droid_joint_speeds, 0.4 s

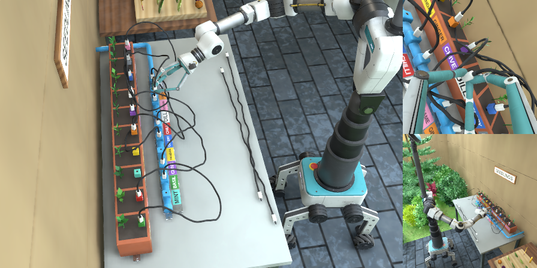R joints 62 36 -66 73 -119 21 -110, 836 -51 956, 80 47 -38, 60 -69 40, 10, tips 0 -12 198, -6 8 193, -11 5 197. Torso joints 361. Base. Camera 653 1244 2294, 0 -62 -78, -100 0 0

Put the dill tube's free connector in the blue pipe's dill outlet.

[-0.13, -0.14, 0.01, -0.14, -0.16, -0.17, -0.01, 0.75, 0.003, 0.006, -0.005, -0.003, -0.001, 0.000, -0.005, -0.010, 0.002, 0.000, 0.000, 0.000, 0.000]
